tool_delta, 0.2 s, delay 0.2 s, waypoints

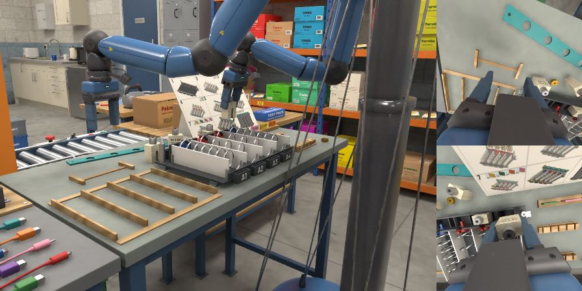R 41 211 1304, -21 97 15, 60 1 80, 49. L -332 228 1043, 1 100 0, 54 0 84, 68. Base. Camera 1219, 0 27 96, 100 -1 0

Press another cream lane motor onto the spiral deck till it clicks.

R496486547498496504490 L499501499499500501500 B500500500
